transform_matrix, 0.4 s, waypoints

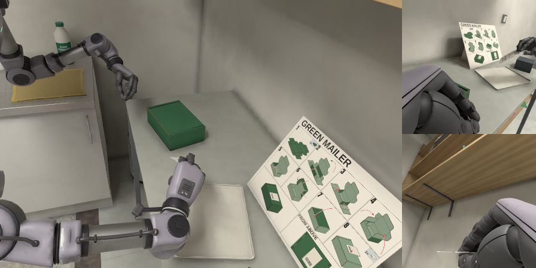R 453 -300 193, 38 86 -35, 48 15 87, 0, tips 15 40 123, 21 50 125, 5 52 125, -12 43 55, -28 40 51. L 395 150 171, -31 -63 -71, -83 55 -13, 0, tips 15 -41 124, 21 -51 125, 5 -49 125, -12 -41 60, -27 -38 55. Base. Camera 222 -841 722, 37 72 -59, 91 -42 7
right matrix: -0.794 0.477 0.377 0.453 0.496 0.149 0.856 -0.300 0.352 0.866 -0.355 0.193; gripper: 0.000; thumb: 0.015 0.040 0.123; index: 0.021 0.050 0.125; middle: 0.005 0.052 0.125; ring: -0.012 0.043 0.055; little: -0.028 0.040 0.051
left matrix: -0.468 -0.827 -0.312 0.395 -0.545 0.548 -0.635 0.150 0.696 -0.127 -0.707 0.171; gripper: 0.000; thumb: 0.015 -0.041 0.124; index: 0.021 -0.051 0.125; middle: 0.005 -0.049 0.125; ring: -0.012 -0.041 0.060; little: -0.027 -0.038 0.055
base: 0.000 0.000 0.000

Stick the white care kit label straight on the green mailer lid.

right matrix: -0.794 0.477 0.377 0.453 0.496 0.150 0.855 -0.301 0.352 0.866 -0.356 0.193; gripper: 0.001; thumb: 0.016 0.049 0.120; index: 0.020 0.042 0.121; middle: 0.005 0.050 0.123; ring: -0.012 0.043 0.056; little: -0.027 0.039 0.051
left matrix: -0.468 -0.826 -0.313 0.395 -0.544 0.549 -0.635 0.149 0.696 -0.127 -0.707 0.171; thumb: 0.016 -0.045 0.123; index: 0.021 -0.049 0.124; middle: 0.005 -0.049 0.124; ring: -0.011 -0.042 0.060
base: -0.008 0.046 0.035
